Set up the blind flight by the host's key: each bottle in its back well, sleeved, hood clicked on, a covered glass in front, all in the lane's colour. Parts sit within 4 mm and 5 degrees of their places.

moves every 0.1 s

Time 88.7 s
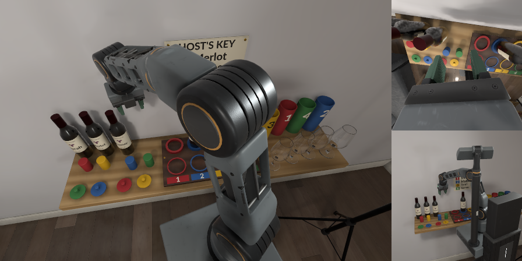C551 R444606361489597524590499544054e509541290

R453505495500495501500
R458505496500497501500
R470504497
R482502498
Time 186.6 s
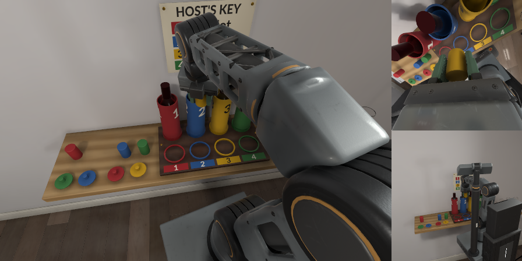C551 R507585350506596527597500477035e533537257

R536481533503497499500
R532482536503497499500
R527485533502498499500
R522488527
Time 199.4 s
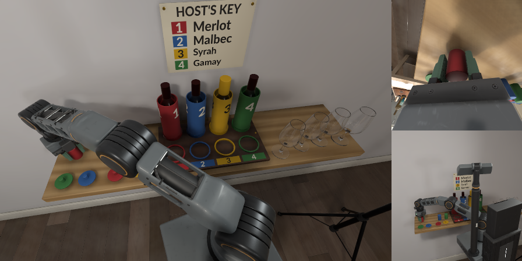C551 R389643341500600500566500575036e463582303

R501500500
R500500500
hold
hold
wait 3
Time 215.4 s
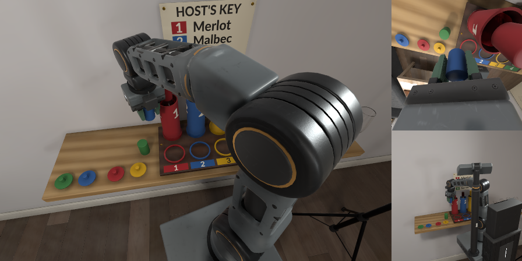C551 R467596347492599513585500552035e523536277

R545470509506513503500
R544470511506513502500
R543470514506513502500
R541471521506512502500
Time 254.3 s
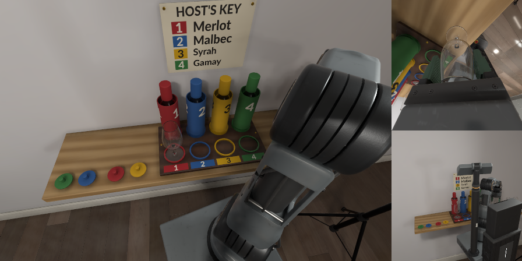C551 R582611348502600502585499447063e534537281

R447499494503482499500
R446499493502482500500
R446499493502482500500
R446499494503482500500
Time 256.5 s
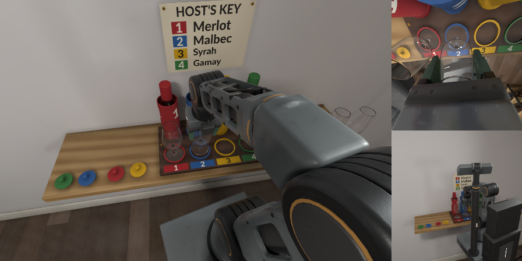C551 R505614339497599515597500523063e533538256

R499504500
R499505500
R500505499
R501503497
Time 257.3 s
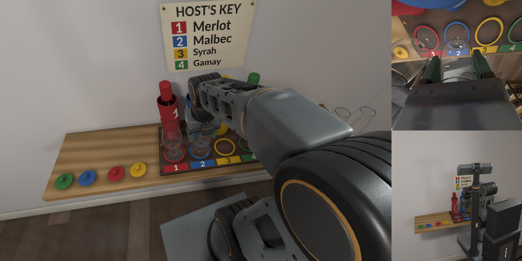C551 R505617340498600508597500523063e531537261

R498504509490500498500
R498502506494500498500
R499501502
hold
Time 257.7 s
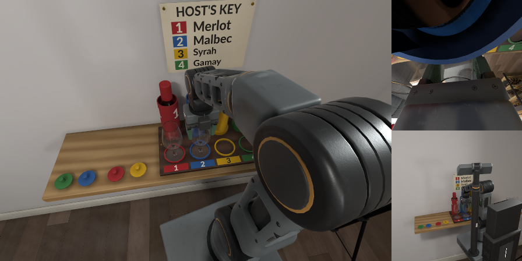C551 R504618342501600499597499523063e528536269

hold
hold
R500501500500500500513
hold
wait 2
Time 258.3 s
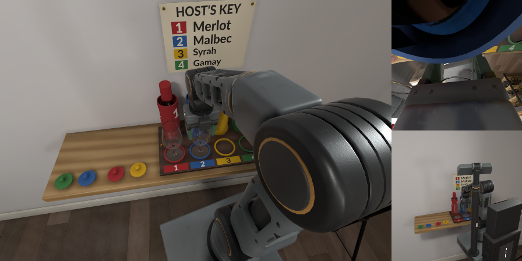C551 R504618342500600499597500523069e528536269

hold
hold
hold
hold
R500493500
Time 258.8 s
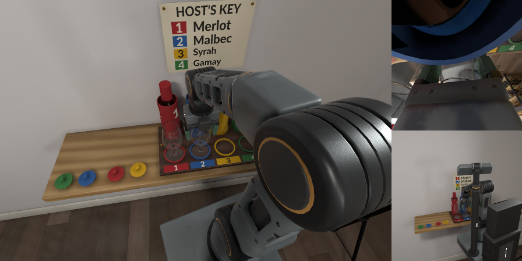C551 R504618342501600499597500523076e528536269

R500485500
R500475500
R501467500
R507465500
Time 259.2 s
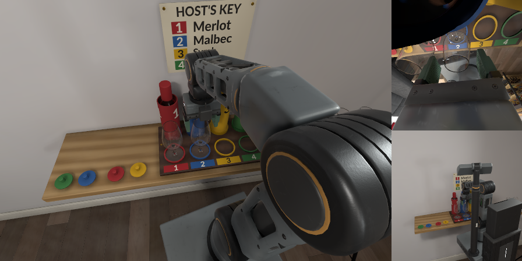C551 R505606342501600499597500523076e529536265

R516469502500501500500
R531479504500504500500
R543490506500508500500
R550497506500512500500
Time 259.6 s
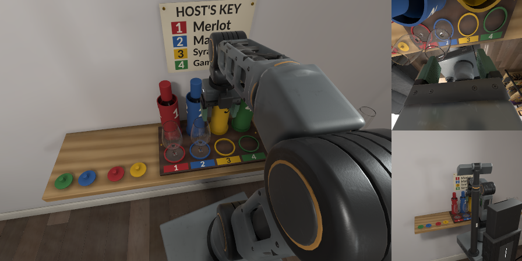C551 R520598344500600499599500515076e529537261

R552501507500514500500
R552503507500516499500
R552504507500517499500
R552504507500517499500
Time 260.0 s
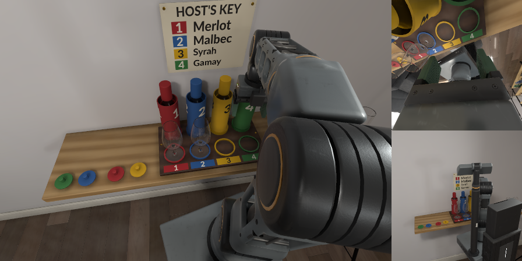C551 R543599346499600499600501490076e526536264

R553504507500518499500
R552505507500518499500
R552504506500517499500
R553504507500517499500
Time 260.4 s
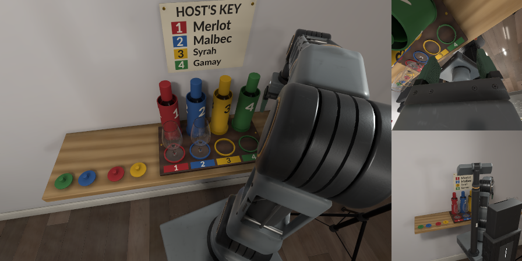C551 R566600349499600499593500464076e528536273

R553504507500518499500
R553504507501518499500
R552504507501517499500
R552504507500517499500
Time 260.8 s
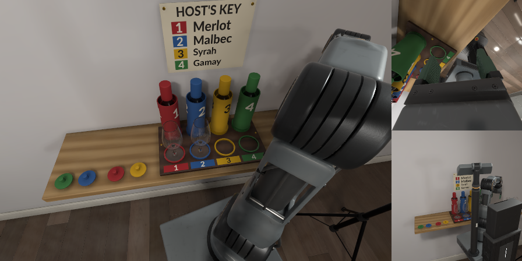C551 R589601351500600500581500441076e537538284

R552505507500517499500
R553505507500516499500
R552504507500514499500
R549504507500510500500
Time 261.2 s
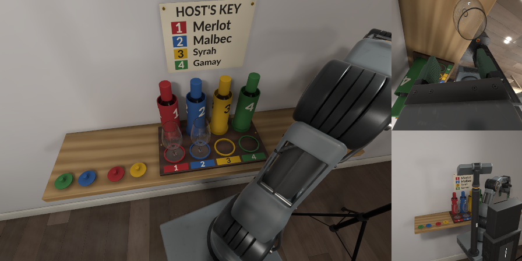C551 R612602354500600499566500424076e550543294

R543504506500506500500
R531504504500503499500
R519503503
R509501502
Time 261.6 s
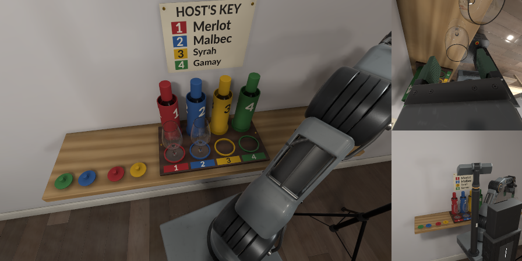C551 R624604355500600499562500422076e560549300

hold
hold
hold
hold
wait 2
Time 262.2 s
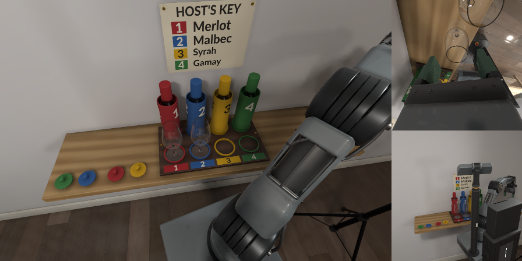C551 R624604355500600500563499422076e560549300

R500505500
R499511500
R499521500
R500528500
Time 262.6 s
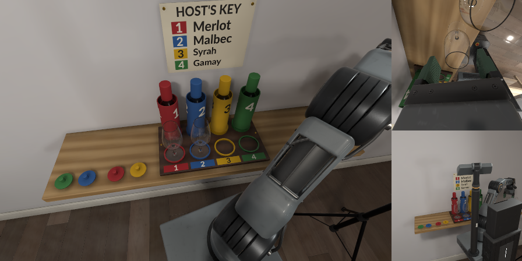C551 R624610355500600499563499422076e560550301

R500528500
R500524500
R500517500
R500512500
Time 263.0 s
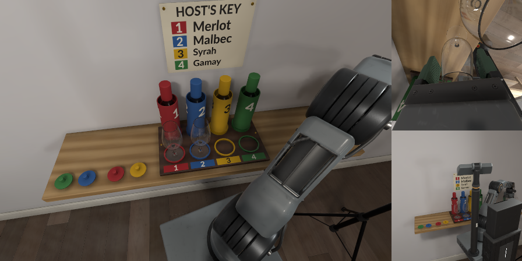C551 R624620355500600499563499422076e562551302

R500506500
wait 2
R500500500500500500460
R500500500500500500460
R500500500500500500460
hold
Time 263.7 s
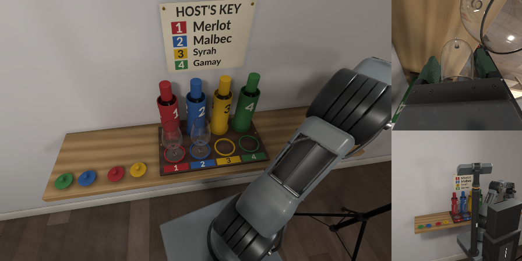C551 R624621356500600500563499422071e562551302

R500500500500500500460
R500500500500500500460
R500500500500500500490
R500500500500500500490
R500500500500500500490
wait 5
R500494500
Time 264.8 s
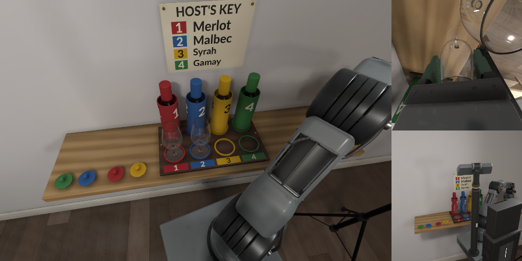C551 R624621356500600500563499422064e562551302

R498487499
R490481498501499500500
R479478497501497500500
R465482495500493499500
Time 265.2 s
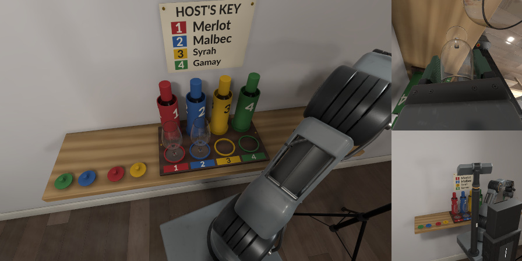C551 R619614355500600500564500423064e557548299

R454488493501489499500
R449494492502486499500
R448497492502484498500
R448499493502482498500
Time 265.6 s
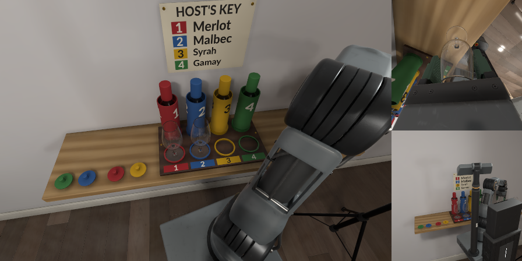C551 R598611352503600503578499438064e542539289

R448499492502482499500
R448499492502482500500
R447499493503482500500
R447499493503482499500
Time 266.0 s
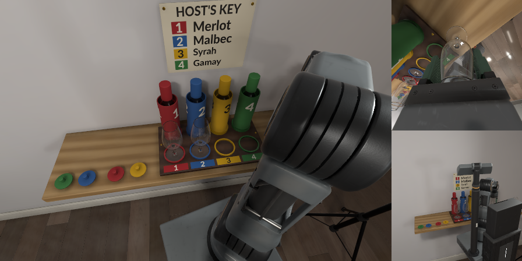C551 R574611349504600508592500462064e530536276

R448498492503482499500
R448498492502482500500
R448499493502482500500
R447499493503483501500
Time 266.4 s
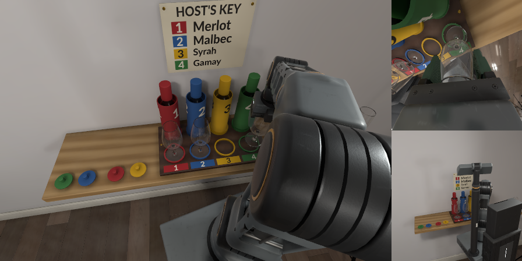C551 R554610346503599512599499485064e525536262

R449499493503485501500
R455501494501490501500
R464503495500494501500
R477506497
